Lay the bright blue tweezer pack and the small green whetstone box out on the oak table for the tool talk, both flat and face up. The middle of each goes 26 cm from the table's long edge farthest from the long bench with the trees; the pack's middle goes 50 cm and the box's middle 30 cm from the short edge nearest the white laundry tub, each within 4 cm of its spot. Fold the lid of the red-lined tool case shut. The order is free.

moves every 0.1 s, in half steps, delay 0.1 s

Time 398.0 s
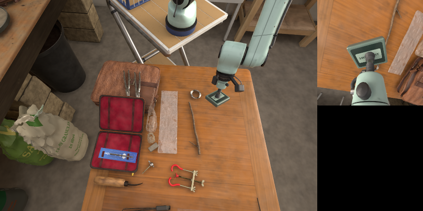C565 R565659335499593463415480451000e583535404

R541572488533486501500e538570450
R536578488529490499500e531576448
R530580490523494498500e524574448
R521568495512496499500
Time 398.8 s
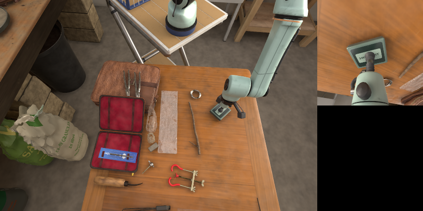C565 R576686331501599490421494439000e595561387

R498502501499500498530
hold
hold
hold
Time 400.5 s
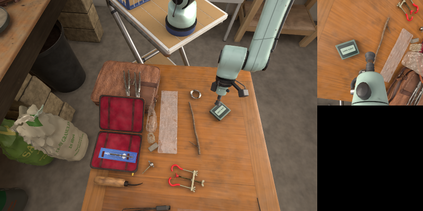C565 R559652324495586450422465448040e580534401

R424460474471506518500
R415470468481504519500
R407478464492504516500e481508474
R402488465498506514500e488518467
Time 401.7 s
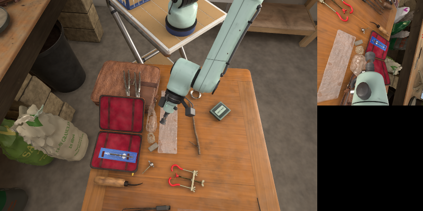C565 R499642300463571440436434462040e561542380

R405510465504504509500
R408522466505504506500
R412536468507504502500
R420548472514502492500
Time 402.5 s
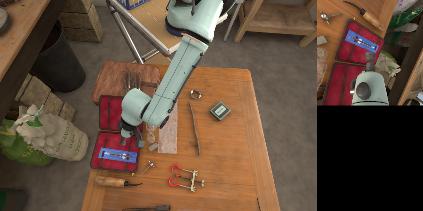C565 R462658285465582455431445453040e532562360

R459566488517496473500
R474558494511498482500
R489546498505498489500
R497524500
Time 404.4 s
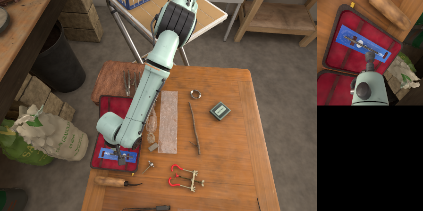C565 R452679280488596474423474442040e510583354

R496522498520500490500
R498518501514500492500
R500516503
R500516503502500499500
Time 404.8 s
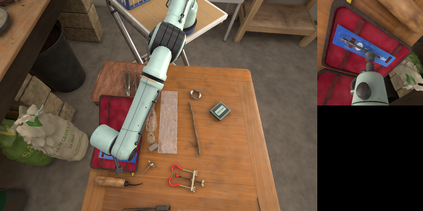C565 R451684279495599490421490439000e505596352

R501512502
R501508502
hold
hold
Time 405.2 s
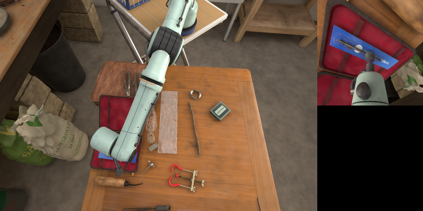C565 R451686279496599490421491439000e504599352

R502498503
R502486503498500501500
R501470502494500505500
R503456500489500505500
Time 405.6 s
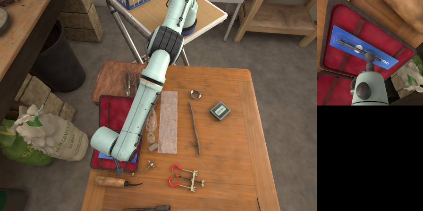C565 R451686279496599490421491439000e505598352

R507450502481500509500
R507452502475500510500
R507468502483500507500
hold
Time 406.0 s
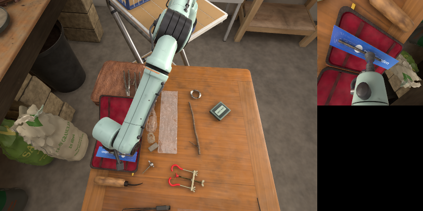C565 R453676279490597477422478441000e510584353

hold
R498498501
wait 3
R498498501
hold
hold
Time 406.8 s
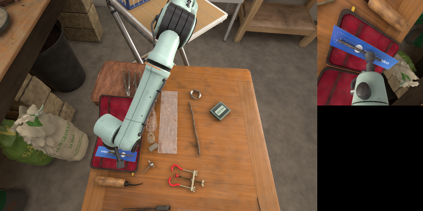C565 R453675279489596475423476442000e510582354

hold
R504476502497500502500
R511450502494498505500
R524434502486492508500
R537432503479486513500
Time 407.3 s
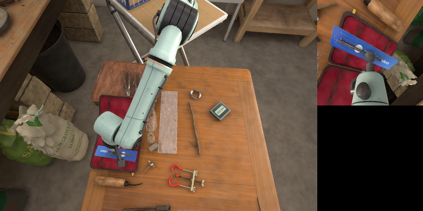C565 R454670279487595472423473442000e512577355

R542434504477482516500
R545442504477480519500
R548448502477480519500
R551450502477480516500
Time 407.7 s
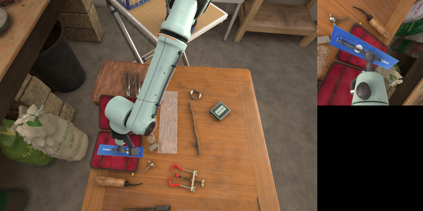C565 R463656279481587455436454439000e520560361

R556454502477480516500
R561460502477478516500
R571466503479476515500
R581472503485474513500
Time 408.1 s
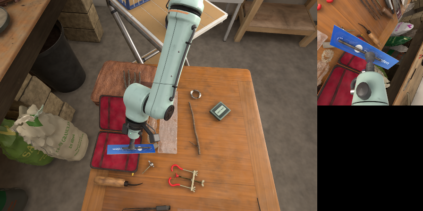C565 R475646280479575437453436439000e523547370

R594480503493472515500
R601488503499472513500
R604494503504472512500
R604498503504470512500
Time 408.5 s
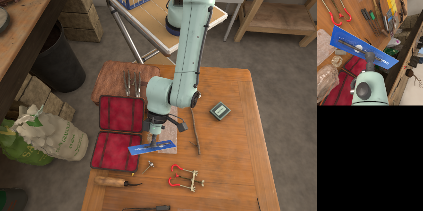C565 R496642280485569429473428436000e526540375

R604498503502470513500
R601498503501470512500
R601500503505470511500
R600502504510470510500
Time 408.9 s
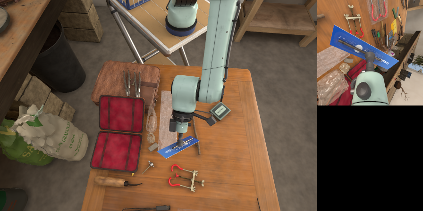C565 R519642281495569428496428431000e536539377

R588506502518474507500
R576512502525476507500
R568522502526478506500
R563528501526478506500
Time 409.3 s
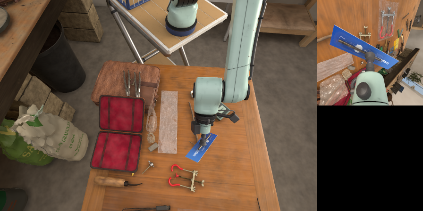C565 R539644281505578438516438423000e548540378

R558536502528476507500
R554540503525476507500e515532477
R548546502525478507500e509538471
R543550501525478507500
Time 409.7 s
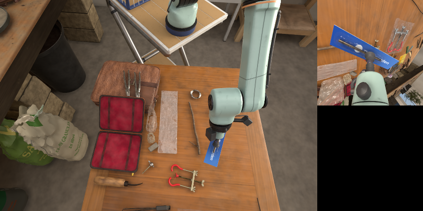C565 R553652282510589456533455417000e555546374

R541554502526476506500
R538556502526476506500
R537560503526476506500
R535564504524478505500
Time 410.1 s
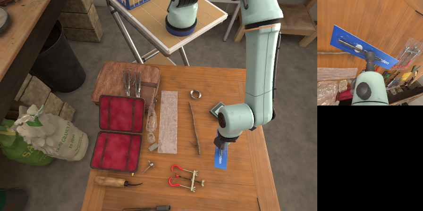C565 R562664282511597477550474417000e557558366

R534574502520482503500
R530580500517486503500
R518568501
R507546502502498499500
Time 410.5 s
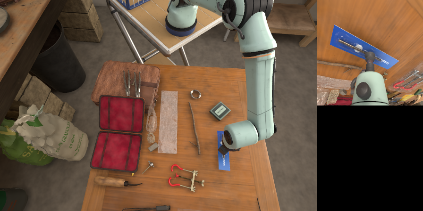C565 R569681282510599494562490422000e559574359

R502526503
R501516502
hold
R498502501500500500530
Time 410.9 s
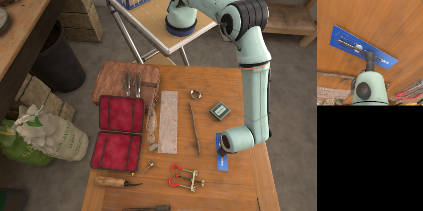C565 R571688282510599496563490423000e560580357

hold
hold
R500502503
hold
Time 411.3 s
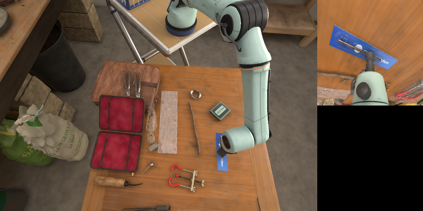C565 R570689282510599496563491423040e560580357

hold
hold
hold
R498474504
R493448508497502500500
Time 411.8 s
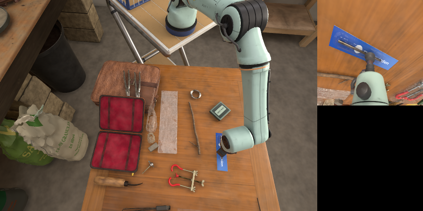C565 R570689282510599496563490423040e560580357

R484424512489506498500
R477414519480508497500
R472414523473512497500
R469420525470516497500
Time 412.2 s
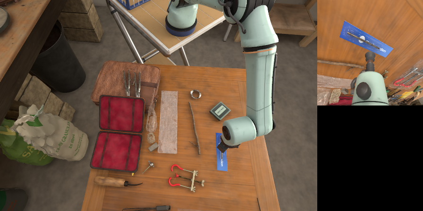C565 R567675284511599487560483422040e558565363

R466424528469516495500
R462428530469516495500
R459432532469516495500
R456436535469516495500
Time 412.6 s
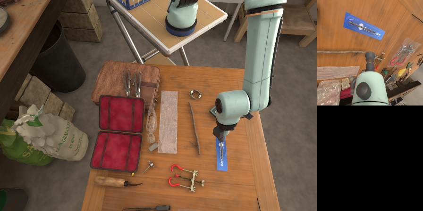C565 R559658290511592463549463421040e557546375

R448442538469516495500
R445450543469516495500
R437460549470516497500
R430472553473516500500
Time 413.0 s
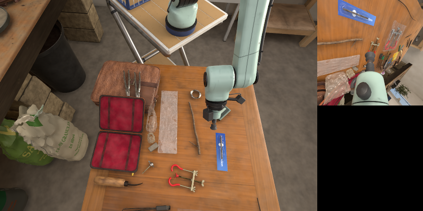C565 R548646298509580441538443427040e550533386

R422484559483518500500e463472527
R417494563494518499500
R416498564499518498500
R414498562500520500500
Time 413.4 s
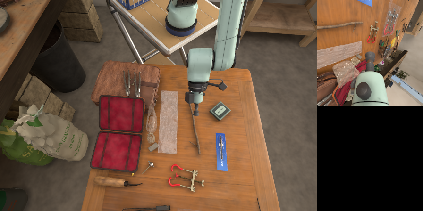C565 R531642310501572431528433431040e540526392

R414498562503520500500
R416498564503520500500
R416500564501520502500
R416504564501520502500
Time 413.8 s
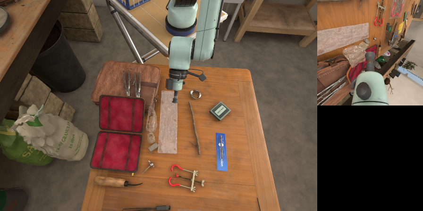C565 R512642324490573432517434427040e532523397

R414508562502520503500
R417514563504520502500
R420522561503518498500
R427530556502514493500
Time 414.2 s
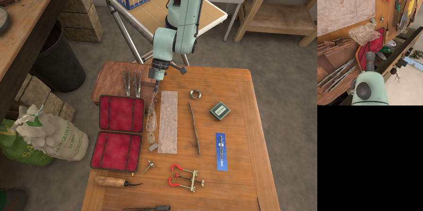C565 R493644338479574436507436424040e525522399

R445538543500504483500
R464540529498496474500
R480538517497494475500
R493532510497496482500e444524491
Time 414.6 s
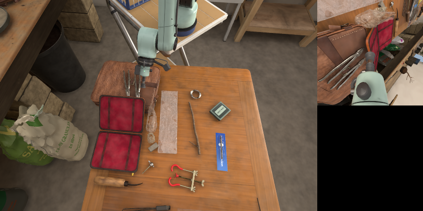C565 R481653347486576437495436423040e507525398

R499518506499498491500
hold
hold
hold
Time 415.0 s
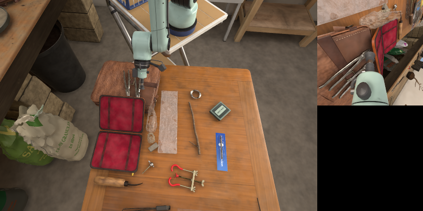C565 R480658348493577436492436424040e500528397

R501522502
R502546499
R502548493
R501538487
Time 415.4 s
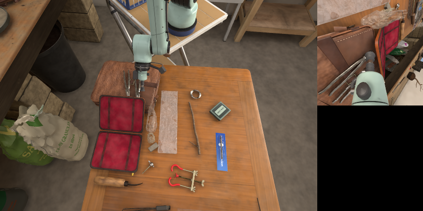C565 R480663347493577436492436424040e497532392

R497524480
R497510475
R497492472496500501500
R497478472491502501500
